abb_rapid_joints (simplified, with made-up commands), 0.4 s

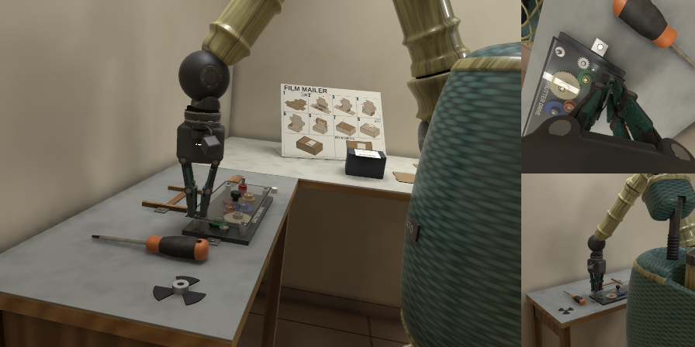R joints 157 0 19 126 -13 -34 110, 563 -76 50, 0 0 -100, 99 16 0, 8. Torso joints 449. Base. Camera 405 589 293, 7 -97 -25, -99 -9 9
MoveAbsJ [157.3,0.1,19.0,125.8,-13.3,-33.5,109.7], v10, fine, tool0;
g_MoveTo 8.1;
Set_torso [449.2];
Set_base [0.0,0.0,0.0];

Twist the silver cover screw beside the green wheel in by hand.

MoveAbsJ [160.8,-10.0,13.6,126.9,8.3,-32.6,138.8], v150, fine, tool0;
g_MoveTo 7.5;
